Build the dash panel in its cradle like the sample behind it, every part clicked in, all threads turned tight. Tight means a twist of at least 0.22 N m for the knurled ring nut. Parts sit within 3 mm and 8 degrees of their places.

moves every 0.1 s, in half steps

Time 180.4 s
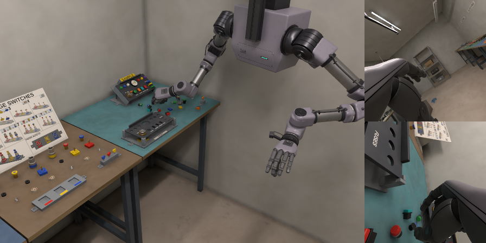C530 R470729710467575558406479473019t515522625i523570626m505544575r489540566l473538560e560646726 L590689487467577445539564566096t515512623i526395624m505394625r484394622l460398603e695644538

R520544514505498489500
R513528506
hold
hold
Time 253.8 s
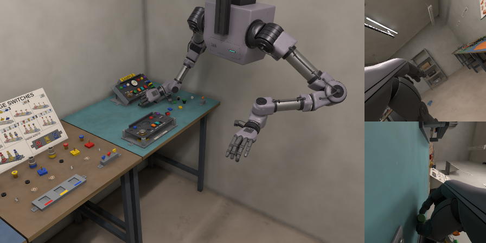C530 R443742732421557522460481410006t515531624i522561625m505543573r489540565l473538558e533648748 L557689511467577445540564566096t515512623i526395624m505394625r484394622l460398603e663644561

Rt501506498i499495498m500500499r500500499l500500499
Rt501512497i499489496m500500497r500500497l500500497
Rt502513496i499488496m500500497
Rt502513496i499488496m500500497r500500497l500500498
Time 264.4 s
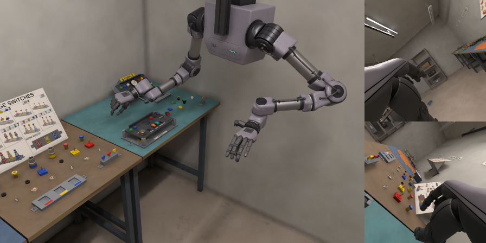C530 R415716652442581491446454430020t515522624i523571626m505543574r489540566l473538560e522673716 L557689511467577445540564566096t515512623i526395624m505394625r484394622l460398603e663644560

R497498512519476520500
R499500511519476520500
R500500509519474520500
R503500508520474518500
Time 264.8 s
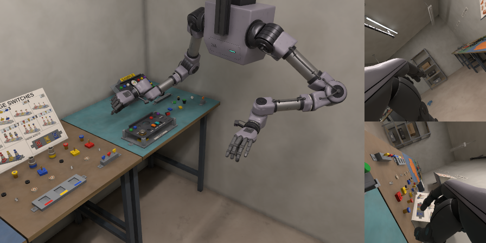C530 R414715654432572491467458415020t515522624i523571626m505543574r489540566l473538560e520670721 L557689511467577445540564566096t515512623i526395624m505394625r484394622l460398603e663644560

R503500508520474518500
R505502509519474517500
R506502507519472517500
R507500508519472517500
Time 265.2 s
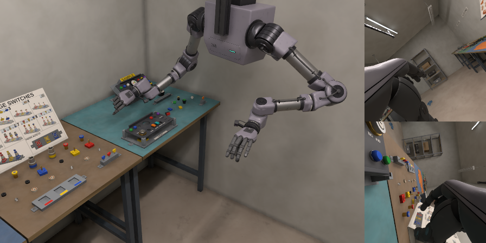C530 R415715656425564487490469405020t515522624i523571626m505543574r489540566l473538560e517667726 L557689511467577445540564566096t515512623i526395624m505394625r484394622l460398603e663644560

R507500508518472519500
R509504509519472517500
R510502507517470516500
R510502507517470516500
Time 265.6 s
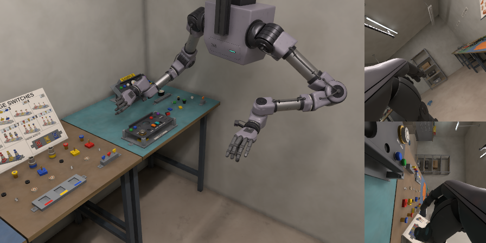C530 R417715657420556478514482403020t515522624i523571626m505543574r489540566l473538560e514664730 L557689511467577445540564566096t515512623i526395624m505394625r484394622l460398603e663644560

R510502507517470516500
R512502508518470515500
R511500509518470515500
R511500509515470516500
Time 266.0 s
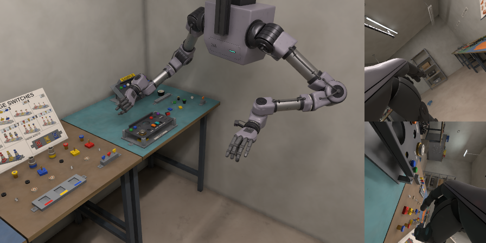C530 R419715658420550467537498407020t515522624i523571626m505543574r489540566l473538560e511660733 L557689511467577445540564566096t515512623i526395624m505394625r484394622l460398603e663644560

R513502510515468516500
R514504513516468514500
R513504515517468512500
R514504517517468512500
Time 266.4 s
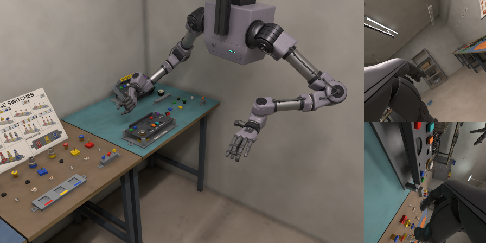C530 R422716660424546453558513419020t515522624i523571626m505543574r489540566l473538560e507657736 L557689511467577445540564566096t515512623i526395624m505394625r484394622l460398603e663644560

R515504520517468512500
R515504525517468510500
R513504530517468510500
R513506534516466507500
